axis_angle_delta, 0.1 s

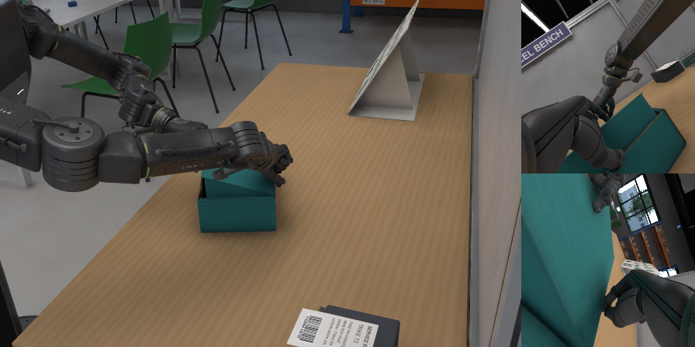R 680 -49 76, 41 15 -90, 2 98 17, 0, tips 8 40 100, 17 36 103, 5 37 57, -8 35 51, -18 34 46. L 522 -19 111, 45 -32 -83, -81 25 -53, 32, tips 12 -10 104, 13 -72 105, 5 -37 62, -8 -34 56, -18 -33 50. Base. Camera 686 -1084 664, -4 88 -48, 100 2 -4

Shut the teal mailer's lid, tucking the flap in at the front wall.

right position: 0.0 0.1 -0.1; thumb: 0.2 -0.3 0.1; index: 0.1 0.4 0.2; middle: 0.0 0.0 0.0; ring: 0.0 0.0 -0.1; little: 0.1 0.0 0.0
left position: -0.7 0.1 -1.9; rotation: 0.39 0.92 0.00 4.3; gripper: 3.2; thumb: 0.1 0.2 0.0; index: 0.0 0.2 0.0; middle: 0.0 0.0 0.0; ring: 0.0 0.0 -0.1; little: 0.0 0.0 0.0
